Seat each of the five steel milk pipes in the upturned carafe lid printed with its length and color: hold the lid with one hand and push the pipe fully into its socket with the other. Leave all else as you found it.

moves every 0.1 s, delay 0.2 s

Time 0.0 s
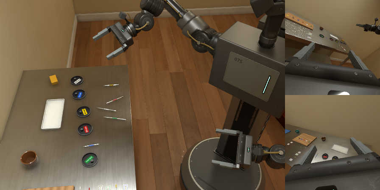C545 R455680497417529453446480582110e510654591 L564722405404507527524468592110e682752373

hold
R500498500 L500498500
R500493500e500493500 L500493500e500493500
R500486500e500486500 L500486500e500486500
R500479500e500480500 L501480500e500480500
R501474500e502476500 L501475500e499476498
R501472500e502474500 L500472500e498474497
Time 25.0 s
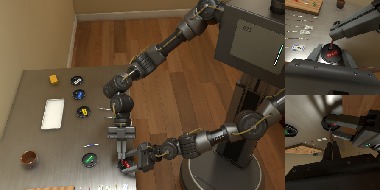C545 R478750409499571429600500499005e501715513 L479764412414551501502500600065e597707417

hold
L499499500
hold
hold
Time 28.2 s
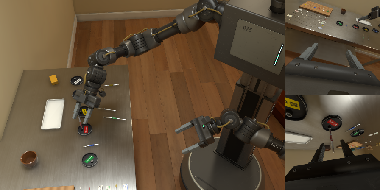C545 R428750459464571439586501449058e495709545 L535739421414549486484500599092e650731394

R505470501514483523500
R508466496518481528500
R511468489521480529500
R513474479522480528500
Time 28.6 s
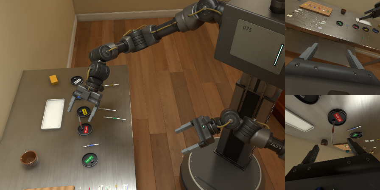C545 R429741459457570443590529467092e494705549 L535739421414549486484500599092e650731394

R514483473524480527500
R515492467526480526500
R514499466527480525500
R513505465528480524500
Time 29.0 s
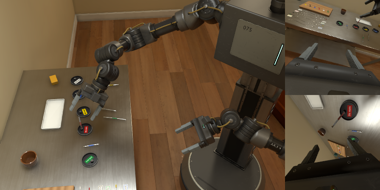C545 R434732451445567451575566506092e490701546 L535739421414549486484500599092e650731394

R512509466530481523500
R511512468531482521500
R510515468532482520500
R509519469533481519500
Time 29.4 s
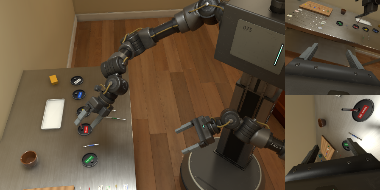C545 R439735437435565461544574551092e488699532 L535739421414549486484500599092e650731394

R509521471534481518500
R508524474535482516500
R507526477536483514500
R505526482533485511500
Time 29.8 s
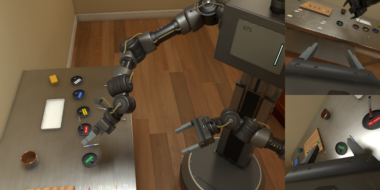C545 R442742426427563473510548587092e488695515 L535739421414549486484500599092e650731394

R503523488527488508500
R501518494520491505500
R500512498512495503500
R500506500506497502500
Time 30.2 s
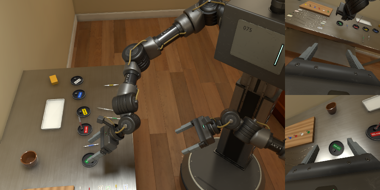C545 R444752419422561485487508599092e492692497 L535739421414549486484500599092e650731394

hold
R500500501500500500500
hold
R501500500
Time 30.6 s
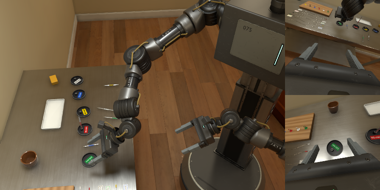C545 R443754419421560487483500599092e494692493 L535739421414549486484500599092e650731394

R500501500
R499505500
R496510500
R494516499
R494518499
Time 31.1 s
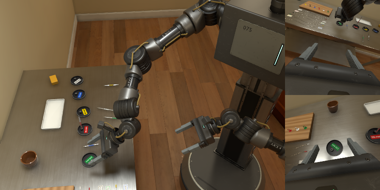C545 R443756419421560487484500599092e494692493 L535739421414549486484500599092e650731394

R495518499
R496514499
R498509499
R499505500
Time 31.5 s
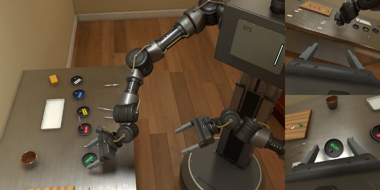C545 R441763418421560487484500599092e496693491 L535739421414549486484500599092e650731394

hold
hold
hold
R500499500500500500468
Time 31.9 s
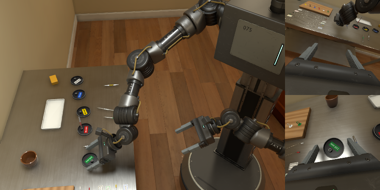C545 R440765418421560487484500599092e497694490 L535739421414549486484500599092e650731394

hold
hold
hold
hold
hold
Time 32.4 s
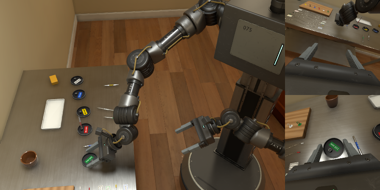C545 R440764418421560487484500599066e497694490 L535739421414549486484500599092e650731394

R501496500500498500492
R504489499500495500500
R515482496500489500500
R532478493500482500500
R548480490500477500500
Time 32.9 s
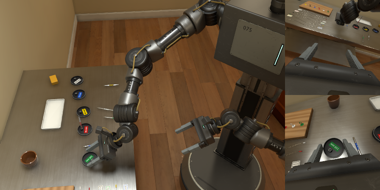C545 R441762418422560483479500598066e496693492 L535739421414549486484500599092e650731394

R558487489500474500500
R561499489500474500500
R559508490500475500500
R549515491500478499500
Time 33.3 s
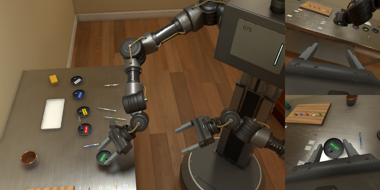C545 R460755414431560460450500587066e489688501 L535739421414549486484500599092e650731394

R536519493500482499500
R523519495500486500500
R512516498500491500500
R505509499500494500500
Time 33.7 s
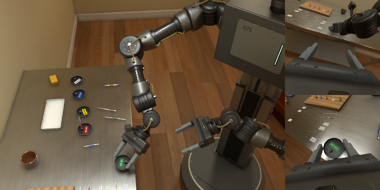C545 R477761411444561443429500570066e487685503 L535739421414549486484500599092e650731394

hold
R500501500
R500500500
hold
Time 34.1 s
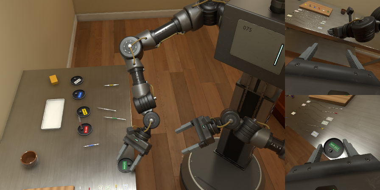C545 R479764411448561439424500565066e488686503 L535739421414549486484500599092e650731394

R500500500500500500516
hold
hold
hold
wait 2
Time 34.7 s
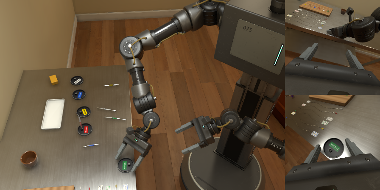C545 R479764411448561439424500565082e488686503 L535739421414549486484500599092e650731394

R501498501500501500500
R501493505500503500500
R500486512500507500500 L499500500
R498481530500513500500 L492501499
R496479546500518500500 L483502497
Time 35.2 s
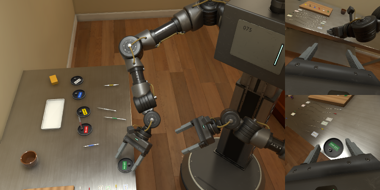C545 R480763412447561441426500567082e487686504 L535739421414549486484500599092e650731394

R495483551500519500500 L473504496
R494487546500517500500 L466505496
R494492542500515501500e510534527 L463506494
R494494540500515501500e518546528 L463508493
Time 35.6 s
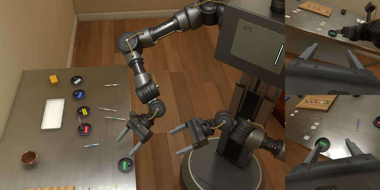C545 R478755428435561454442500582082e486688514 L528741420414549486484500599092e645730395

R495495537500514501500e528557531 L465508493
R495497539500514500500e535559536 L465507494
R495498542500515500500e535550538 L464508495
R493499553500518501500e535541541 L454511493
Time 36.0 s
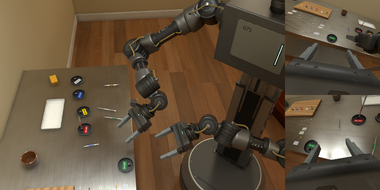C545 R476753443428560467458500591082e492705526 L513744417414549486484500599092e634728398

R492501562501521501500e532532542 L445515491
R492504561501521501500e525520537 L445516490
R493506553500519501500 L453516492
R495508536500514501500 L469514495
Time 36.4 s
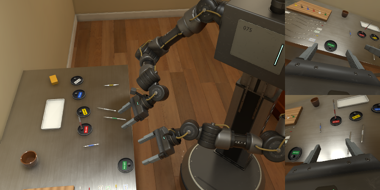C545 R474752464422560485482500598082e506723542 L494749414414549486484500599092e620723404

R497508520500509501500 L484511497
R499506508 L494507498
hold
hold
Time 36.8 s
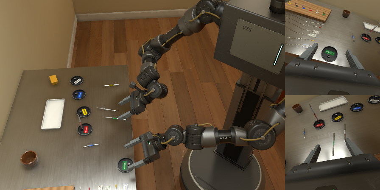C545 R472755477420560498498501600082e510725550 L483754413414549486484500599092e607715412

L500499500
hold
hold
Le500497496
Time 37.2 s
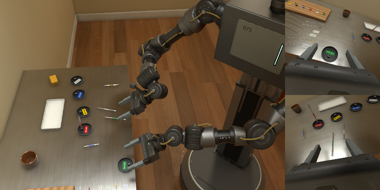C545 R472756477420559499499500600082e509724551 L482754412414549486484500599092e606715412

Le499494493
R502499500500500500460 L500501500e498492493
R507498500500500499460 L499504499e497494498
R511498500500500499460 L497509499
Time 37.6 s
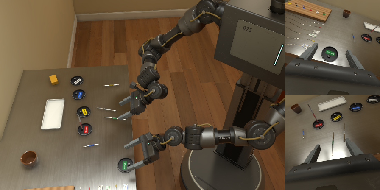C545 R472756477420559499499500600082e509724551 L482754412414549486484500599092e606714411

R514500498500500500460 L494515498
R507505497500500501466 L492518498
R492514496 L492518498
R480520496 L494515499
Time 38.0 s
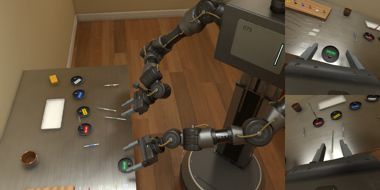C545 R476755477420560499499500600039e512726550 L481759412414549486484500599092e603712413

R479521497 L497510499
R486518498 L498506500
R493513500 L500502500
R497508500
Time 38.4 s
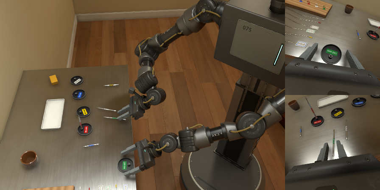C545 R469763476419559499499500600027e505721547 L478764411414549486484500599092e599710419

R499504501
hold
hold
R500500500500500500474 L500500500500500500468
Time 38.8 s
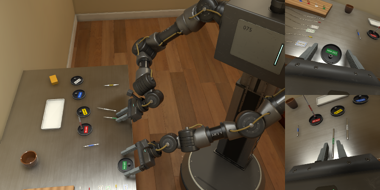C545 R468766476420559499499500600026e502718546 L478764411414549486484500599092e598710420

hold
hold
hold
hold
hold
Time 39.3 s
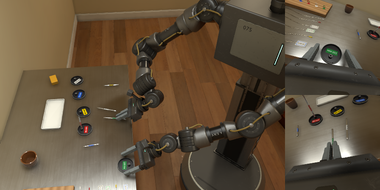C545 R468766476420559499499500600005e502718546 L478764411414549486484500599075e598710420

hold
L500500500500500500492
hold
hold
hold
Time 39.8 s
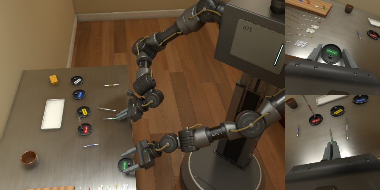C545 R468766476420559499499500600005e502718546 L478764411414549486484500599065e598710420

hold
R500496499
R500490498499500499500
R501481493491500498500 L500501500
R503475487481499496500 Le499497498
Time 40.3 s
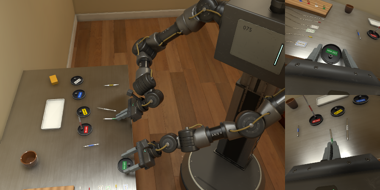C545 R468765475420560499499500600005e502718546 L478764411414549486484500599065e598710420

R503472480471498492500
R504473474466498487500
R506475470465499482500 L500501499500500500500
R507478467466499477500e496486515
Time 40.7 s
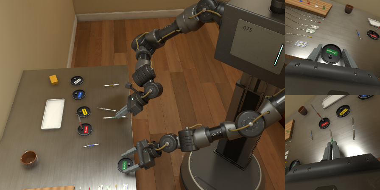C545 R469756470424563481499528596005e501715551 L478764411414549486484500599065e598709419

R509480465470500474500e498496505
R509481465473501472500e496495496
R509484464478502469500
R509486464482502466500
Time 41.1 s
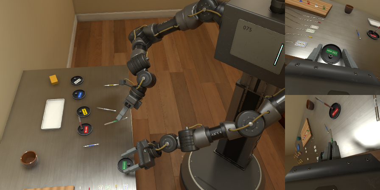C545 R472747457445568452514565575005e497708556 L478764411414549486484500599065e598709419

R510486464486502464500
R511488465490503464500
R511490465495504464500
R511492465499505465500e489488455
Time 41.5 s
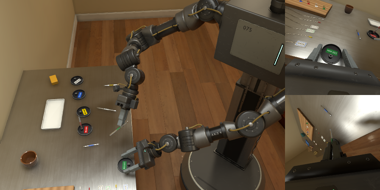C545 R475741443475573436547567558005e494706549 L478764411414549486484500599065e598709419

R511494465504505466500e485476452
R511496465507505467500e484467450
R510499466511506469500e486461445
R509502468514506472500e492461442
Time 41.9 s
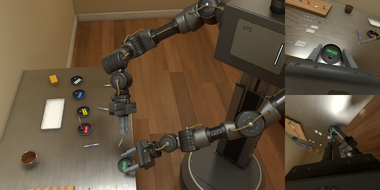C545 R480739429506577437576537553005e490702532 L478764411414549486484500599065e598709419

R507506471512505481500e498469448
R505511475507503490500e502480462
R503515482503502497500e503491477
R501515490501501499500
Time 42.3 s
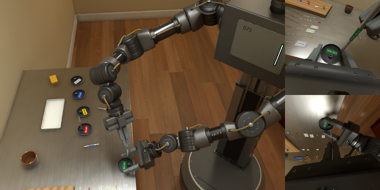C545 R483740417529580448587501550005e486688511 L478764411414549486484500599065e598709419

R500512495
R500509498
hold
hold
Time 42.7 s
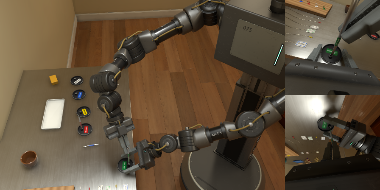C545 R484745413530580449587499549005e487686504 L478764411414549486484500599065e598709419

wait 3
R499502500
R499505500
R499506499
R500505499
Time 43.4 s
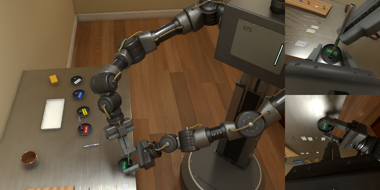C545 R484746413530580449587499549005e488686504 L478764411414549486484500599065e598709419

R500503500
R500504500
R500505500
R500505500
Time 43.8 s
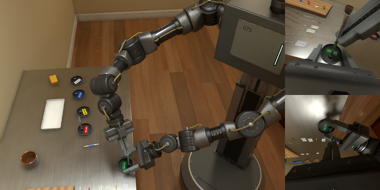C545 R483748413530580449587499549005e488687503 L478764411414549486484500599065e598709419

hold
R500501500
hold
hold
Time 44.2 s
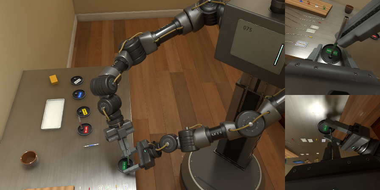C545 R483749413530580448587499549005e488687503 L478764411414549486484500599065e598709419

R500501500500500500511
hold
hold
hold
R501499499
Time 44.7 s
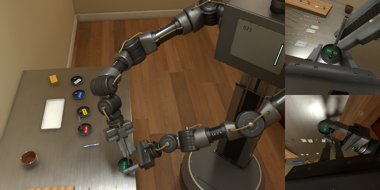C545 R483749413530580448587499549016e488688503 L478764411414549486484500599065e598709419

R503499496500500501500
R503499494
R503500495
R501500497
hold
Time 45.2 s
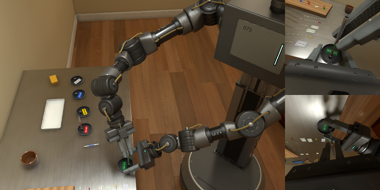C545 R484749412529581448587500549016e489688502 L478764411414549486484500599065e598709419

hold
hold
R500500500500500500484
hold
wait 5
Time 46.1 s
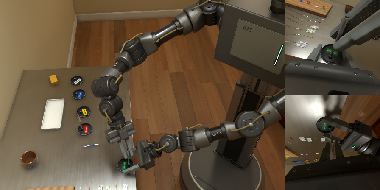C545 R484749411529581448587500549016e489688502 L478764411414549486484500599065e598709419

hold
R500501500
R500503500
R500505500
R500508500
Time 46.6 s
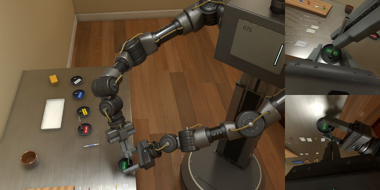C545 R484749411529581448587500549005e489688502 L478764411414549486484500599065e598709419

R500510500
R500511500
R500511500
R499510500
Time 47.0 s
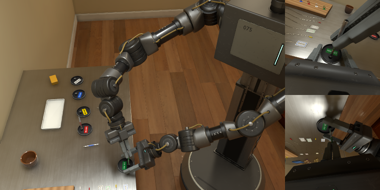C545 R484750411529580448587500549005e489688502 L478764411414548486484500599065e598709419

R499506501
R499503501
R499501500
R499499500
